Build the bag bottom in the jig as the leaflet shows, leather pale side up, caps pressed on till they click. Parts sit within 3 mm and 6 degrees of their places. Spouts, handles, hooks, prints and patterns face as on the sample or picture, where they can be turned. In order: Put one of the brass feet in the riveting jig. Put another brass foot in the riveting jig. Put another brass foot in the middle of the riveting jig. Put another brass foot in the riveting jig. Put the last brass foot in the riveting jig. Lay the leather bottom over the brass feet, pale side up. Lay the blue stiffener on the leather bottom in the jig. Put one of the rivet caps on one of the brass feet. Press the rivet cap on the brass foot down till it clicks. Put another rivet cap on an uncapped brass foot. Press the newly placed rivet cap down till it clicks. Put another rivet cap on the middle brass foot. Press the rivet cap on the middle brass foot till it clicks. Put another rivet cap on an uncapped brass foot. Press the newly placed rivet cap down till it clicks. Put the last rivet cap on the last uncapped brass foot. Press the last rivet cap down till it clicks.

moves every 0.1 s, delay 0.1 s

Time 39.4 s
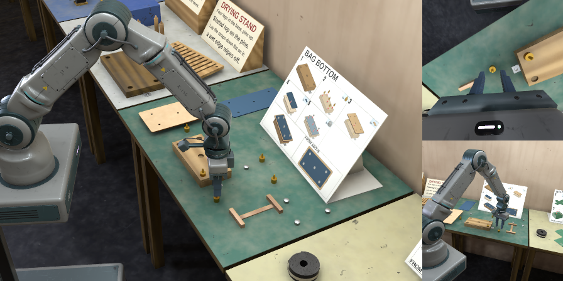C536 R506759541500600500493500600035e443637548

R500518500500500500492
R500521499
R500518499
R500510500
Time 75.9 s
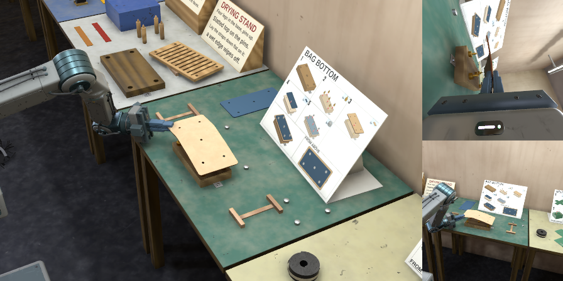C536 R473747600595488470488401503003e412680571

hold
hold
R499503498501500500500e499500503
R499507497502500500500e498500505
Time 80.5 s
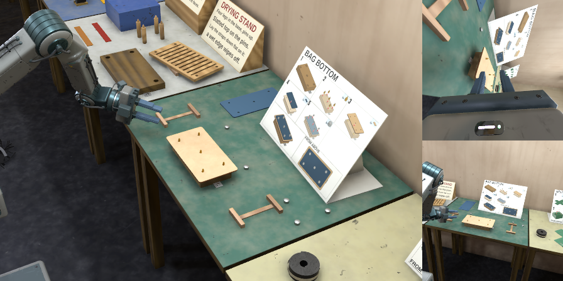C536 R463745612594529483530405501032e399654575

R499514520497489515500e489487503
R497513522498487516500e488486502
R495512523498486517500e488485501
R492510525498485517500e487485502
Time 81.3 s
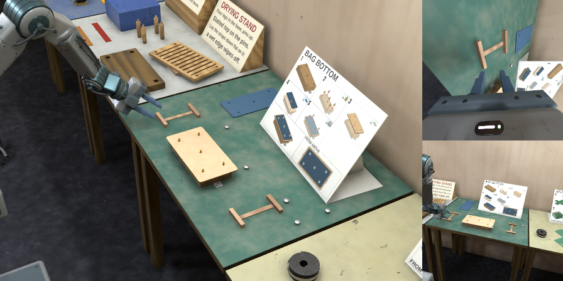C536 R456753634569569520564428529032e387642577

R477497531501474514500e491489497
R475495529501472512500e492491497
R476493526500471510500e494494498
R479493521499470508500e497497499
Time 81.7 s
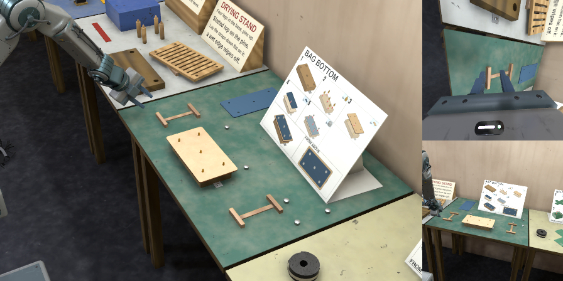C536 R446751647543579543558439554032e384638576

R485493512496468505500e500499499
R494494497491465500500e503500497
R503496481487464496500
R508498470485466495500
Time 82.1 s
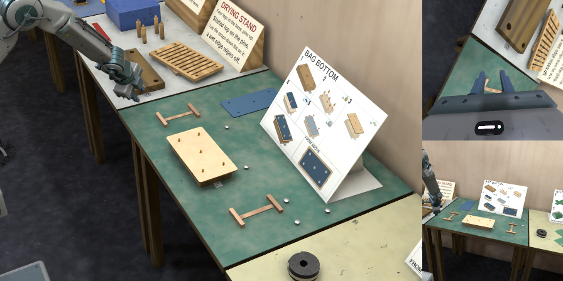C536 R443749648520585549529447580032e384638576

R508499464484469496500
R509498460483472497500e502501496
R511497457482476498500e503501496
R511496456482480499500e502500497
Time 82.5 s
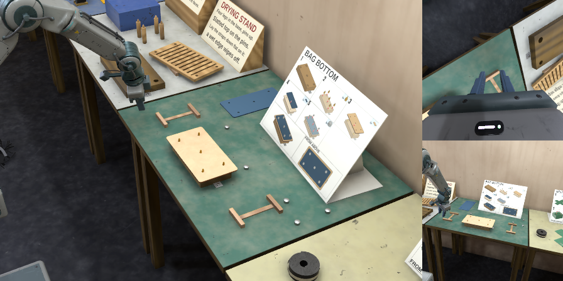C536 R447748629505595530482472594032e385638573

R510495459484482499500
R509495462485485500500
R509494467487489500500
R507495473490492500500
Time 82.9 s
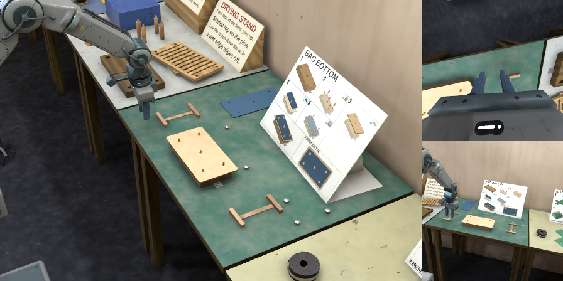C536 R451746613501600508460493592032e386638573

R505495480492494500500
R504496487495496501500
R502499494497498501500
hold
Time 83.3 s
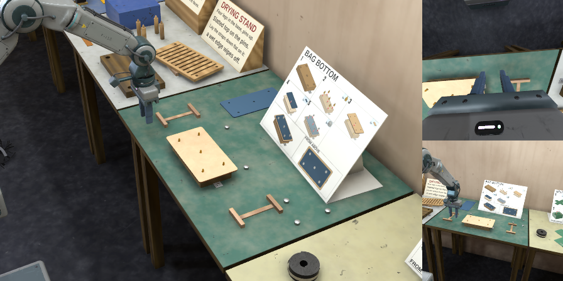C536 R453744606500600500454500589032e386638573

hold
hold
hold
B503500500
B510500500
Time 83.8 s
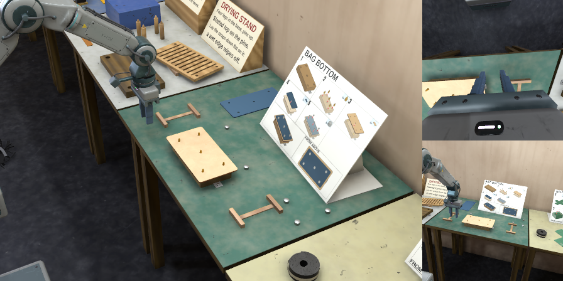C536 R453744606500600500454500589032e386638573

B521500500
B533500500
B543500501
B551500501
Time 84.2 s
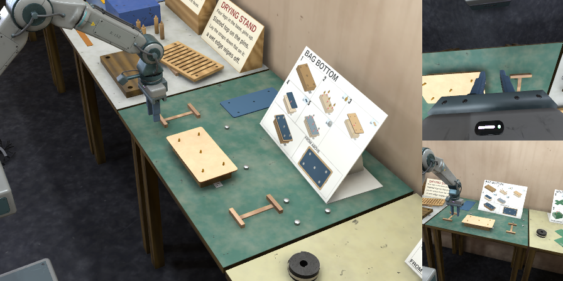C536 R462744611500600500454500589032e398638579

R500500500 B557500501
B562500501
B565500501
B566500501
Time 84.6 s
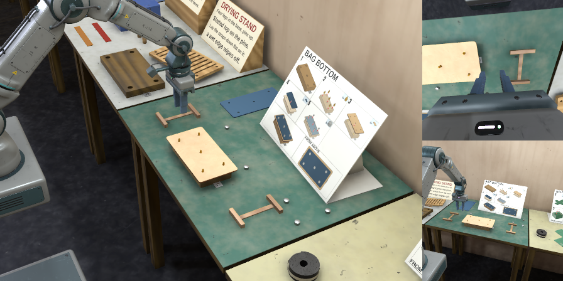C536 R484744624500600500454500589032e421638592

B565500501
B561500501
B556500501
B549500501
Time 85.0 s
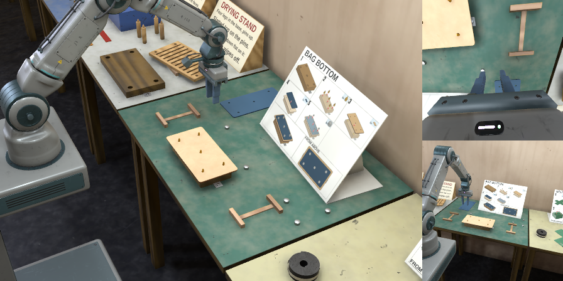C536 R509744637500600500454500589032e445638605

B540500501
B530500501
B519500500
R499499500 B508500500
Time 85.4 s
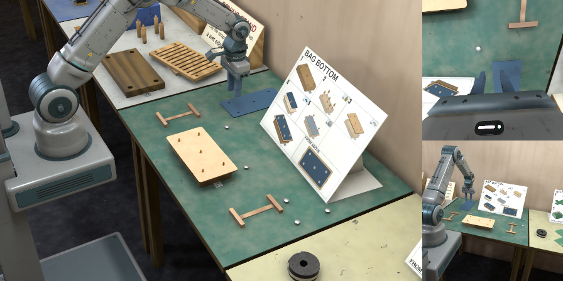C536 R523744645500600500454500589032e457638611

hold
hold
hold
hold
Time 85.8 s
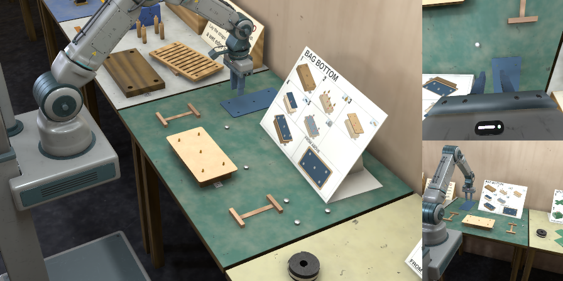C536 R523744646500600500454500589032e457638612

hold
R504505507500500500514
R510511515500501500540
R515518524
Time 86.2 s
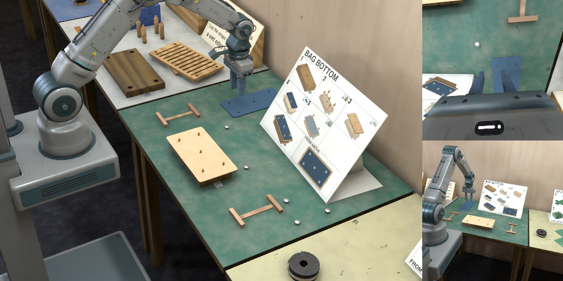C536 R525745648500600500454500589061e459641614

R517521529500501500526
R518522531
R518521529500501499511
R514516521
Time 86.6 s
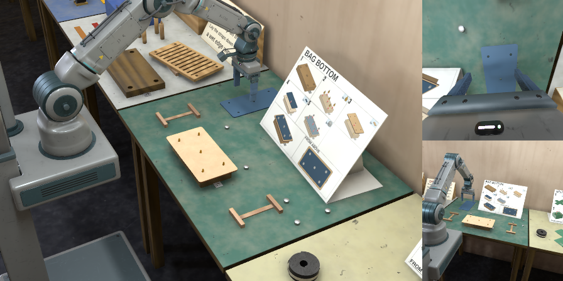C536 R532754660499600499455500589109e466656622

R509510514
R505505507
R502502504
R501501501
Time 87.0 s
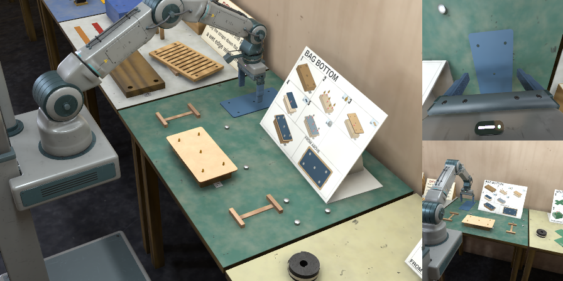C536 R536759665500600499456501590109e468661625

hold
hold
hold
hold
R499511501498500499500
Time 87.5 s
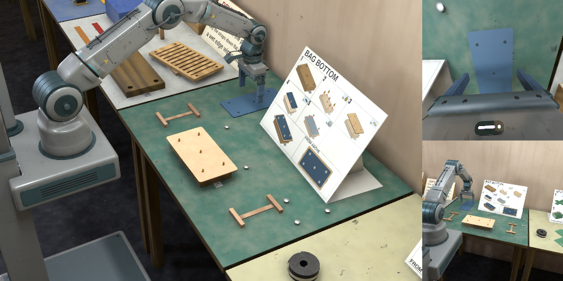C536 R536759666500600500456500590109e468661625

R499522501496500498500
R499524501496499498500
R500517500
R500509498
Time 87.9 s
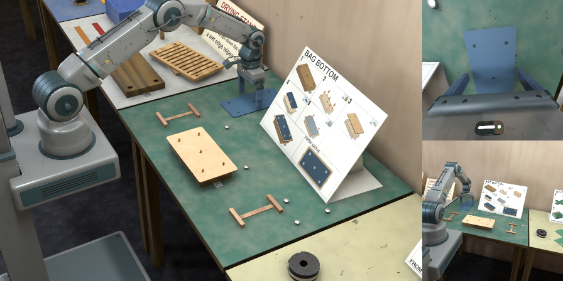C536 R536767666502600495455506589109e468666628

R501504498
R500502499501500501500
R500503499503500502500
R500503499503500502500
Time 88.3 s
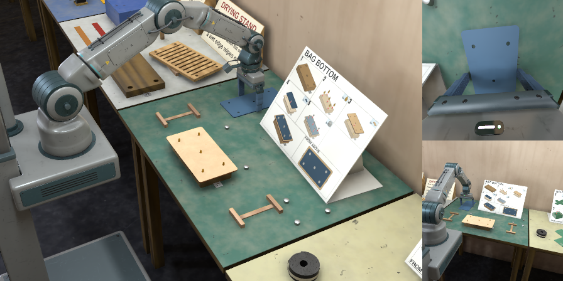C536 R536769666501600497455504589109e470666627

R500502499502500501500
hold
R500501499500500500500
R500501499500500500460
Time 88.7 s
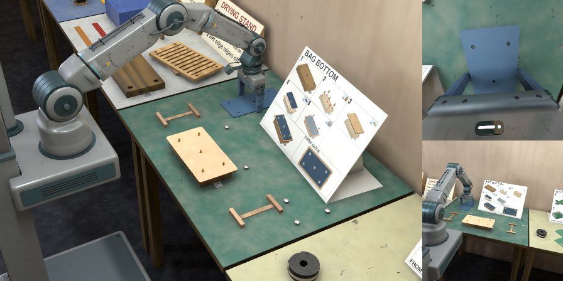C536 R536769665500600500455500589110e470666626

R500501499500500500460
R500500499499500500460
R500500500499500500490
R500501500500500500490
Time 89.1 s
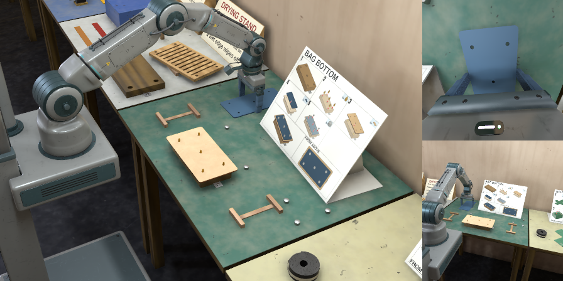C536 R536769665500600500455500589105e470666626

R500501500500500500490
hold
hold
hold
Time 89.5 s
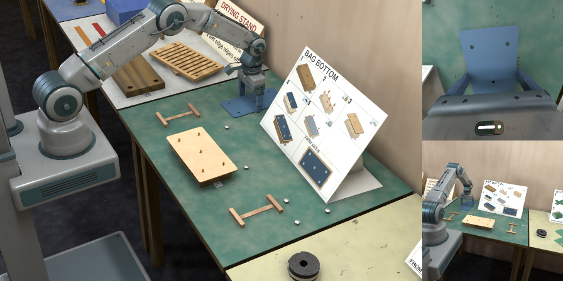C536 R536769665500600500455500589105e470666625

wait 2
R496490499500502500500
R491481497500504500500
R482480494500509500500
R473486490499515500500
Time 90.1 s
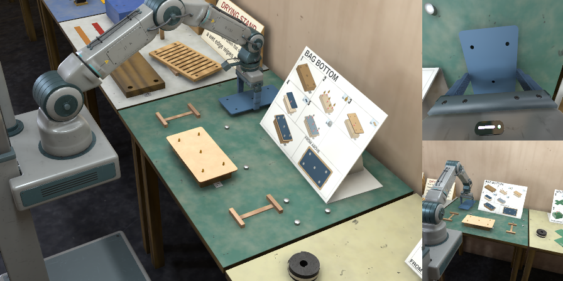C536 R532763664500600500462500592105e467659624

R468489489499517500500
R466490488500518500500
R467491486500518500500
R469492485500518501500
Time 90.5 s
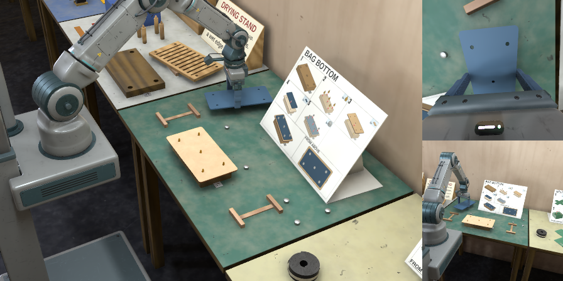C536 R518759659500600500488500599105e457646624

R474492482500518501500
R480492477500518500500
R486491472500517500500
R490491468500517500500
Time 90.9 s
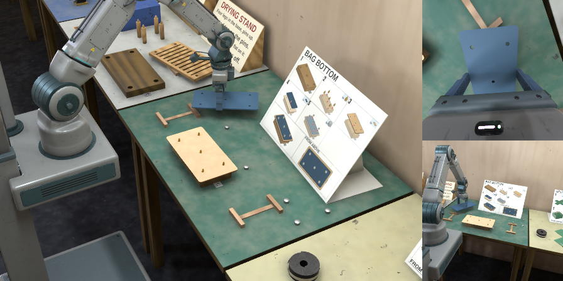C536 R509756651500600500511500599105e451639621

R494492464500518501500
R496494463499518501500
R497495464499518500500
R497496465500517500500
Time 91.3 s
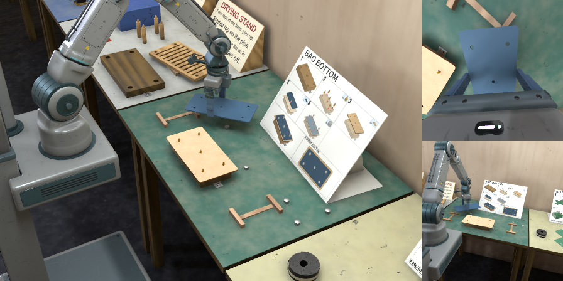C536 R506753633500600500541500591105e447631614

R496497465500517500500
R496498464500518500500
R496499464500518500500
R496499464499518500500
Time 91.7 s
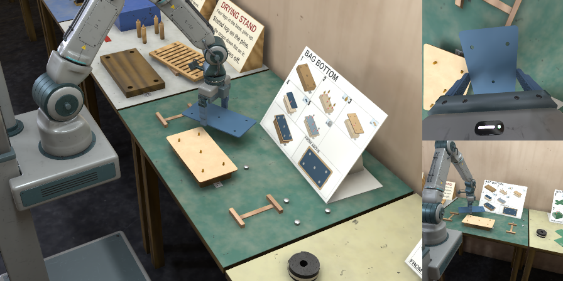C536 R504752618500600500564500577105e445628608

R496499464499518500500
R497499465500517500500
R497499464500517500500
R496499466500517500500
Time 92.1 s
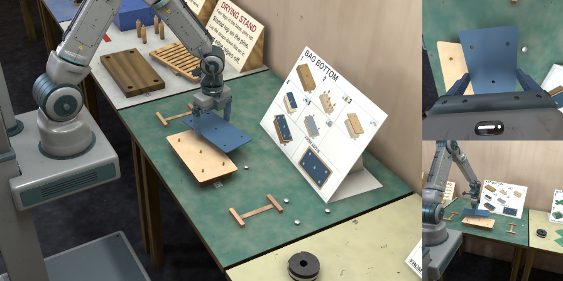C536 R503751602500600500582500557105e445626603

R497499474499513500500
R498499482499509500500
R499500490500505500500
R500500496500502500500
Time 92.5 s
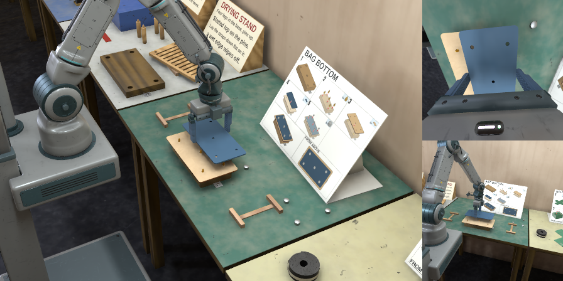C536 R502751593500600500590500544105e445625601

hold
R500500500500500500500
hold
R500499499
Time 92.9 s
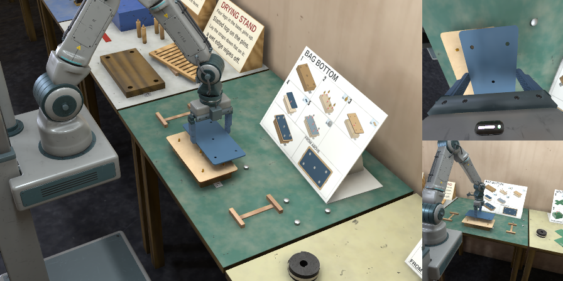C536 R502751593500600500590500544105e445625601

hold
hold
hold
R492502495
R483503490
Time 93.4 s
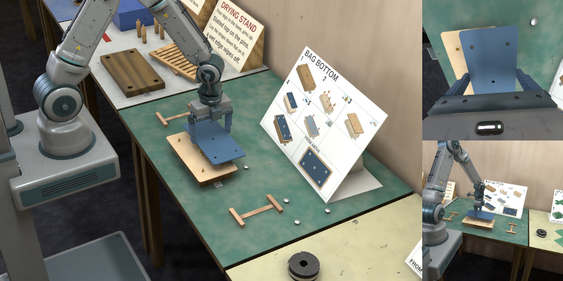C536 R500751592500600500590500544105e444625600

R479503487
R481503488
R487506492
R494508496
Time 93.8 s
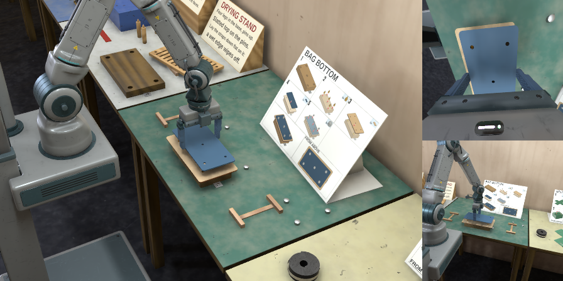C536 R493753587500600500590500544105e442622597

R498509499
R500509500
R500508500
R500507500
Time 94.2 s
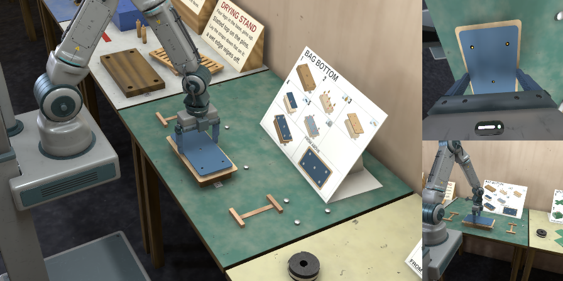C536 R492757587500600500590500544105e445624597

R500504500
hold
R500500500
hold
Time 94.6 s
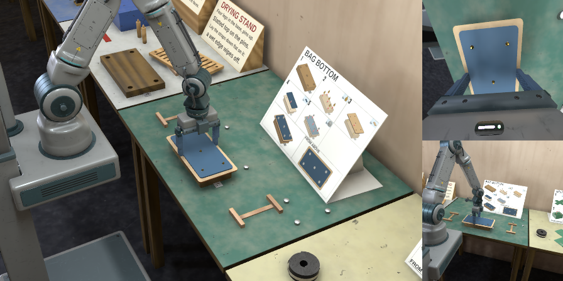C536 R492758587500600500590500544105e446625597

R500500500500499500510
hold
R500498500500500500500
R500492500
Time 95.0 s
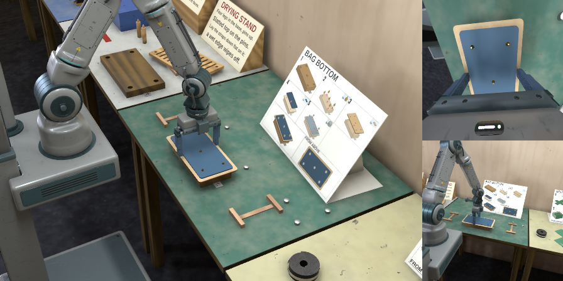C536 R492758587500600500590500544110e446625597

R501485499
R508485494499499500500
R517489488499497499500
R530495481498495498500
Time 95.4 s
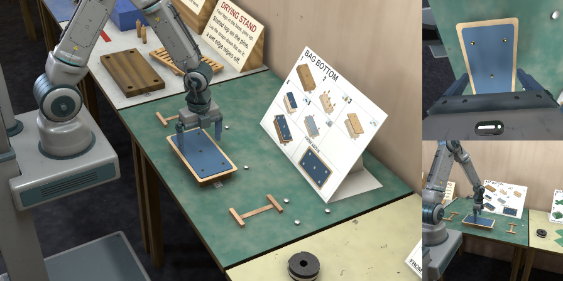C536 R496752585500600499589500546110e443623596

R541499473497493498500
R546501470497493497500
R547501469497493497500
R546500469497492497500
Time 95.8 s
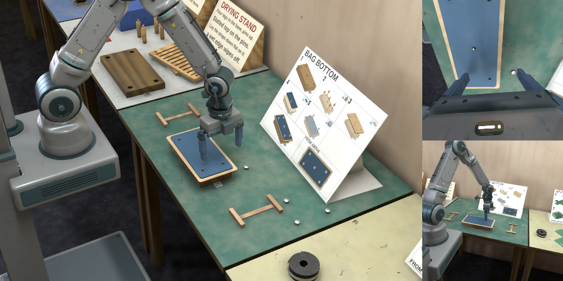C536 R512752574504600496584499554110e451627594

R546501470497492497488
R547503470497492497500
R547504469497492496475
R546505469496493496500
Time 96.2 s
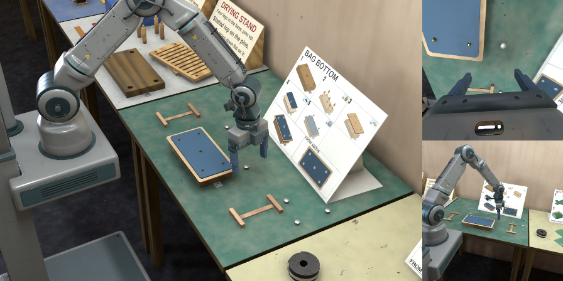C536 R532753560508599492577499564085e462636588

R546505470496493497486
R546506471497493497500
R546507470497492496486
R546506469497492496500
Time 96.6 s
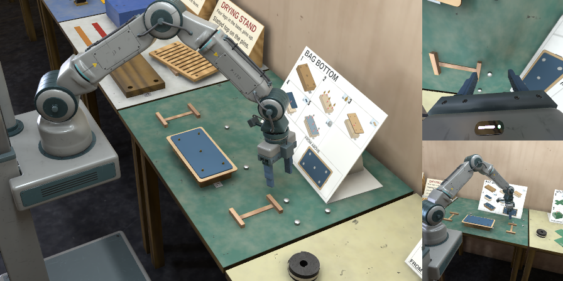C536 R555756545514598488568499573055e476651579

R547506470497493497486
R547506470497493497500
R545506472497492496493
R535504478497494497500
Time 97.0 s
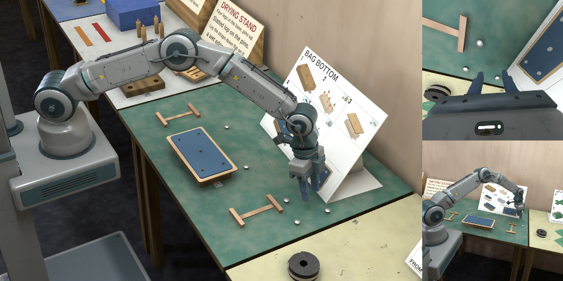C536 R575759532520597486559500581034e485670568

R524503485498496498500
R514502492
R506501497
R502500499500500499500
